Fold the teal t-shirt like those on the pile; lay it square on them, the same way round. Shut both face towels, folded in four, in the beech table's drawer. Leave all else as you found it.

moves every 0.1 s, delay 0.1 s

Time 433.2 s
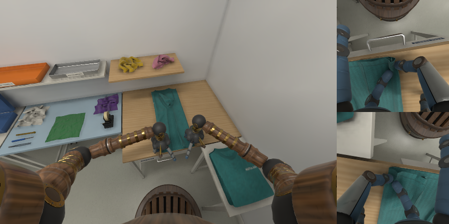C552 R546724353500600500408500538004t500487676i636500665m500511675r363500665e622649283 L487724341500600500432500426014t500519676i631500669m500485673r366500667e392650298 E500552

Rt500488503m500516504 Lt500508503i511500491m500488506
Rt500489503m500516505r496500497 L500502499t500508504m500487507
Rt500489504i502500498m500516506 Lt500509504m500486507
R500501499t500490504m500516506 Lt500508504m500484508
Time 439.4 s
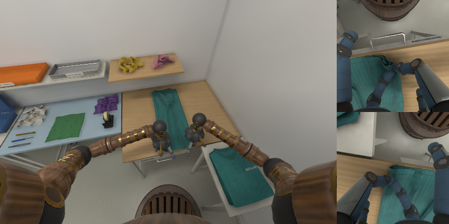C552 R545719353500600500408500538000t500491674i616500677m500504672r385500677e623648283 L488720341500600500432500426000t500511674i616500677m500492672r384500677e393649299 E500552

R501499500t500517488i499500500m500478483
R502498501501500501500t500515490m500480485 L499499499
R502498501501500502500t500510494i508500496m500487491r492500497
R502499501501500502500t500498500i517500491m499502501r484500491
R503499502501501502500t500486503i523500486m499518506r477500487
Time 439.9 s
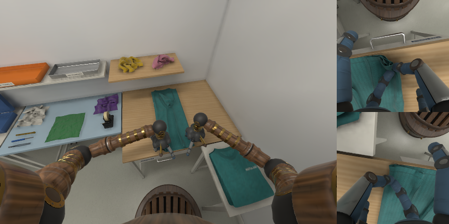C552 R546719353498600501408498538000t500491675i619500675m501504672r381500675e623648282 L488719341500600500432500426000t500511674i616500677m500492672r384500677e392649299 E500552

R503499501501501503500t500491504i520500487m499514507r484500490
R501499500501500503500t500488503i514500490m500517505r486500490
R500499500501500502500t500496501i509500493m500508502r490500492
R500500500501500501500t500491500i505500495m500510500
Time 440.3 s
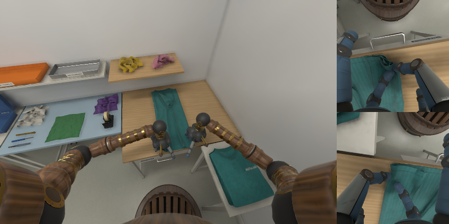C552 R547719354494600502408494539022t500479679i642500661m500520678r360500663e625648279 L488719341500600500432500426000t500511674i616500677m500492672r384500677e392649299 E500552

R500501499t500498501i503500497m500503501
R500502499t500493501m500507501
R499502499t500497500m500503500
R499502499t500495500m500505500
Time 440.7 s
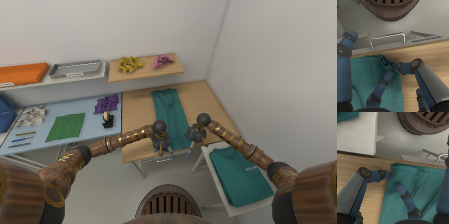C552 R547719354494600503408493539036t500472679i645500658m500527679r354500657e625648278 L488719341500600500432500426000t500511674i616500677m500492672r384500677e392649299 E500552

R500503499t500499500m500502500
R500504499t500497500m500504500
R500503499m500502500
R500503499m500502500
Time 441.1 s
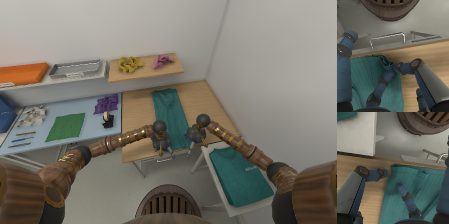C552 R547721354493600503408493539043t500469679i646500657m500531679r354500657e625649278 L488719341500600500432500426000t500511674i616500677m500492672r384500677e392649299 E500552

R500503499
hold
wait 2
R499500499
R499501499
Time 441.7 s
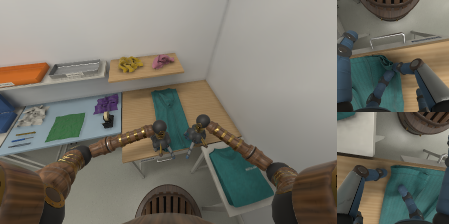C552 R547722354494600503408493539045t500468679i646500657m500532679r354500657e624649278 L488719341500600500432500426000t500511674i616500677m500492672r384500677e392649299 E500552

R499502499
R500502500
R500501499
R499501499
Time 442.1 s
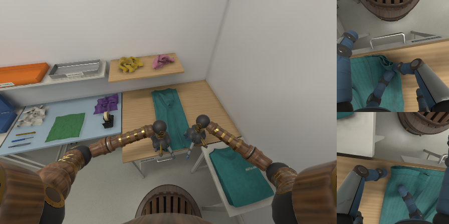C552 R547723354494600503408493539045t500468679i646500657m500532679r354500657e624649278 L488719341500600500432500426000t500511674i616500677m500492672r384500677e392649299 E500552

R499502499
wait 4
Rt500498501
Rt500500501m500498499
Rt500504498i498500503m500492497r502500502
R498501500t500510496i495500504m500484493r505500505
Rt500517491i492500506m500475487r508500507
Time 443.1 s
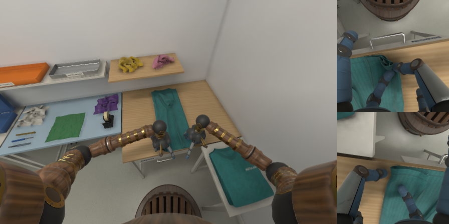C552 R547723355494600503408494539042t500469678i646500658m500531678r354500658e624649278 L488719341500600500432500426000t500511674i616500677m500492672r384500677e392649299 E500552

Rt500518490i492500506m500474485r509500507
R499500499t500511494i492500506m500484491r508500506
Rt500486508i507500495m500518511r493500494
R499501499t500488508i506500496m500515511r493500495
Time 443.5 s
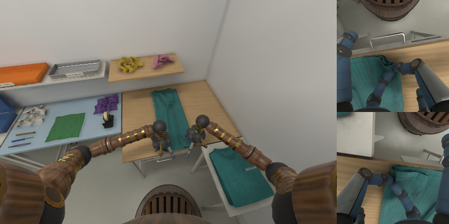C552 R547724355494600503408493539000t500487669i637500665m500506666r364500666e624649278 L488719340500600500432500426000t500511674i616500677m500492672r384500677e392649299 E500552

R499502499t500494505i497500502m500509507r501500501
R499503499t500496503i504500496m500510505r496500496
Rt500491505m500512505
R500499499t500491502m500514505
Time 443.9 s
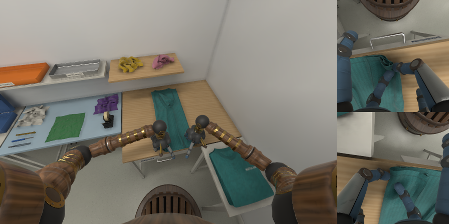C552 R547724355494600503408493539021t500479676i638500664m500519675r360500663e624650278 L488719341500600500432500426000t500511674i616500677m500492672r384500677e392649299 E500552

R500500499t500489502m500514505
Rt500492501m500511504
Rm500510503
hold
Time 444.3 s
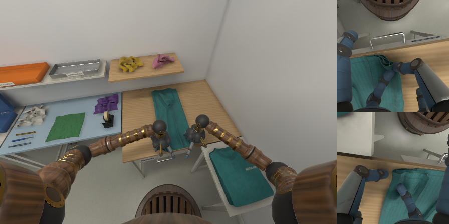C552 R546724355494600503408493539037t500471677i645500657m500528678r354500657e624649278 L488720341500600500432500426000t500511674i616500677m500492672r384500677e393649299 E500552

Rt500497502m500508503
Rt500498502
hold
Rt500499502m500505503
Rm500504503
hold
Rt500498502m500503502
hold
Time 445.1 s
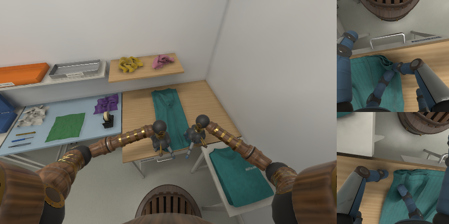C552 R547723355494600503408493539040t500471679i645500657m500531680r354500657e624649278 L488720341500600500432500426000t500511674i616500677m500492672r384500677e393649299 E500552

Rm500502502
Rm500502501
hold
R499503499
R499502500t500500501m500499500
R499501500t500503499i499500502m500493497r502500502
Rt500508497i496500503m500487495r506500505
R498501499t500513493i493500506m500480490r508500506
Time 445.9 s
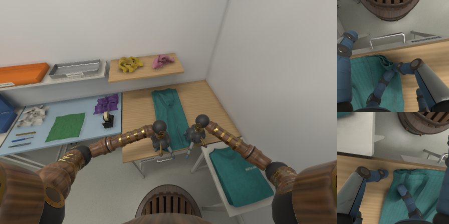C552 R546723355494600503408493539038t500472679i646500657m500529679r354500657e624649279 L488719341500600500432500426000t500511674i616500677m500492672r384500677e393649299 E500552

R498500499t500515492i492500506m500478488r508500506
R499500499t500510495i492500506m500485492r508500506
R499501499t500491506i506500495m500512508r493500494
Rt500489506i508500494m500514509r491500494
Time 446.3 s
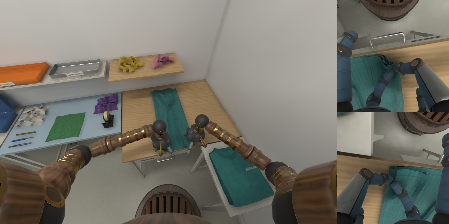C552 R546724355494600503408493539000t500487671i638500664m500507668r363500664e624649278 L488719341500600500432500426000t500511674i616500677m500492672r384500677e392649299 E500552

R499500500t500497502i503500498m500505504r496500497
R499501500t500497503i504500497m500507504r496500497
R499502499t500500502m500504503
R499501499t500500502m500506504
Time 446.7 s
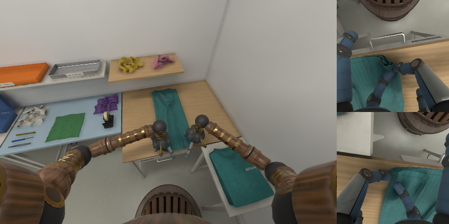C552 R546724355494600503408493539016t500481676i643500660m500516675r357500660e623650279 L488719341500600500432500426000t500511674i616500677m500492672r384500677e392649299 E500552

Rt500500502m500503503
R499502499t500500501i499500500m500502501
Rt500505498i497500503m500495497r504500503
R499502499t500510495i494500505m500486492r508500506
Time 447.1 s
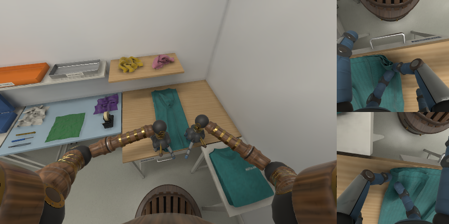C552 R546724355494600503408493539015t500483677i646500658m500517677r354500658e623650279 L488719341500600500432500426000t500511674i616500677m500492672r384500677e393649299 E500552

R499501499t500512494i492500506m500484491r508500506
Ri491500508r508500506
R499500499t500505497i492500506m500493496r508500506
Rt500503498i495500503m500495497r508500505
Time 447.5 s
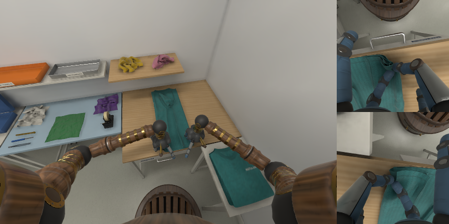C552 R545724355494600503408493539000t500490674i635500667m500509672r363500664e623650279 L488719341500600500432500426000t500511674i616500677m500492672r384500677e392649299 E500552

R499501499t500502499i496500503m500497499r508500505
R500502499t500501500i495500503m500499500r508500505
Rt500500501i494500503r508500504
Ri497500502m500500501r508500504
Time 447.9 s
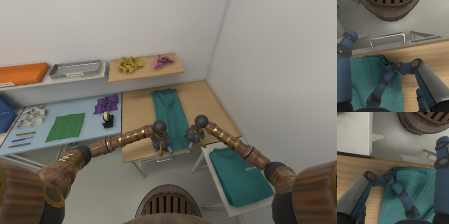C552 R545725355494600503408493539000t500491674i630500670m500509673r372500670e623650279 L488719341500600500432500426000t500511674i616500677m500492672r384500677e392649299 E500552

Rt500501500i497500502m500498499r507500504
R499501500t500505497i496500502m500491495
Rt500508495i499500500m500487492r503500502
R498502499t500515490m500478484
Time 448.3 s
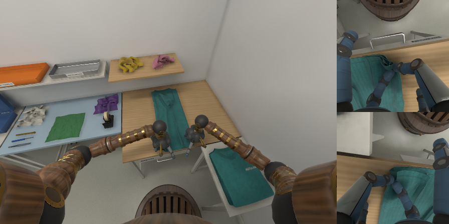C552 R545724355494600503408493539000t500491674i626500673m500510673r380500674e623650279 L488720341500600500432500426000t500511674i616500677m500492672r384500677e393649299 E500552

Rt500517489i498500501m500476482r502500501
R498501499t500517488i495500502m500475481r502500501
Rt500517488r502500501
R498502500i496500502m500475481r502500501
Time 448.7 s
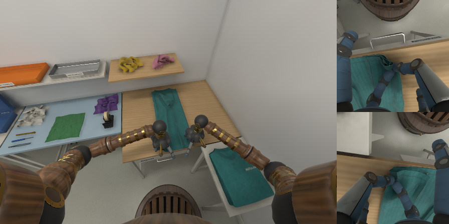C552 R545725355494600503408493539000t500492674i622500674m500508673r382500676e623650279 L488719341500600500432500426000t500511674i616500677m500492672r384500677e392649299 E500552

Ri496500502
Ri496500502
hold
Rt500516488m499477482
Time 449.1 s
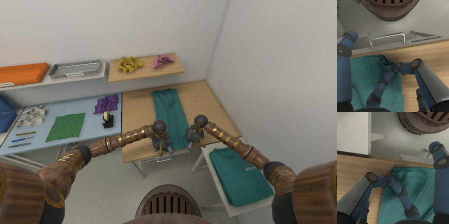C552 R545725356494600503408493539000t500493673i617500677m501506671r384500677e622650280 L488719341500600500432500426000t500511674i616500677m500492672r384500677e393649299 E500552

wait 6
R500499498
R500496498
R501493498t500517488
R501491497
R501491497
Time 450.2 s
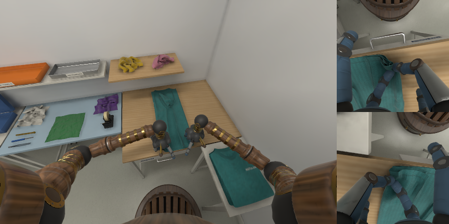C552 R545723355494600503408493539000t500493674i616500677m501506671r384500677e623650279 L488719341500600500432500426000t500511674i616500677m500492672r384500677e392649299 E500552

R501491497
R501492498
R501493498
hold
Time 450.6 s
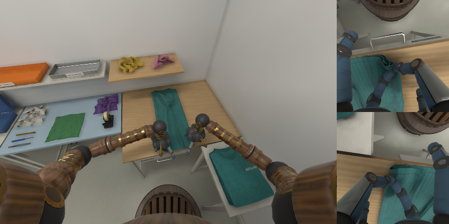C552 R545720354494600503408493539000t500493674i616500677m501506671r384500677e624649279 L488719341500600500432500426000t500511674i616500677m500492672r384500677e392649299 E500552

R500498499
hold
hold
R499495499500502499500 L499495499500498500500
R500491498499503499500 L499490498500496500500
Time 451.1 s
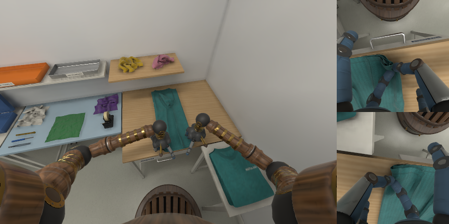C552 R546719354494600503408493539000t500493674i616500677m501506671r384500677e624649279 L488719341500600500432500426000t500511674i616500677m500492672r384500677e392649299 E500552

R500489497499504499500 L499488498500496500500
R500488497499505499500 L499488497500495500500
R499487496499506498500 L500486497500494500500
R499486496499506498500 L500485497500494500500
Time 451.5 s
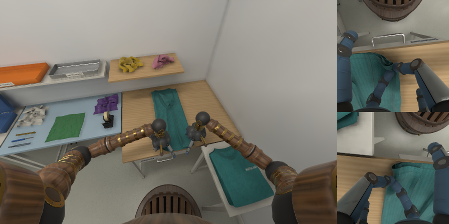C552 R546714353495600502411495545000t500493674i616500677m501506671r384500677e624649279 L488715340500600500437500422000t500511674i616500677m500492672r384500677e392650298 E500552

R500486495499506498500 L500486496500494500500
R500487495499507498500t500493505i530500480m499510507r470500481 L500487495500494500500
R500492496t500496505m499508507 L499491496500496501500
Rm499507507
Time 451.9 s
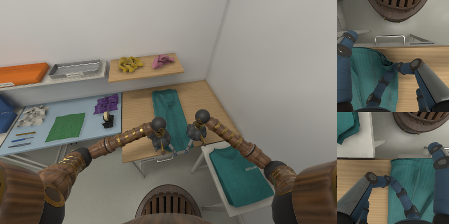C552 R546709352498600501415498553000t500492675i620500675m501506672r379500675e622650280 L488709339500600500445500417000t500511674i616500677m500492672r384500677e393651297 E500552

R500499499500500500500t500502502m500501504
Rt500505500m500497501
R500500498501501500500t500496500m500502500
R499501497502502501500 L499500497500502500500
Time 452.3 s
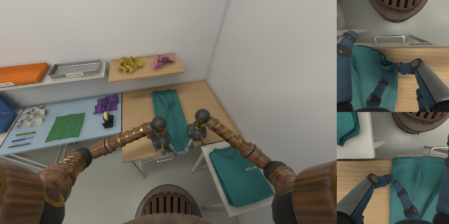C552 R546708351498600501416498554002t500491679i645500658m500512680r355500659e622650280 L488708339500600500446500416000t500511674i616500677m500492672r384500677e394651297 E500552

R499502496502503502500t500493500 L499502495500503500500
R499502495502504503500t500495500m500504500 L500502495500503500500
R500502494503505503500t500495500m500504500 L500503495500504500500
R500503494503505503500m500504500 L499503495500504500500
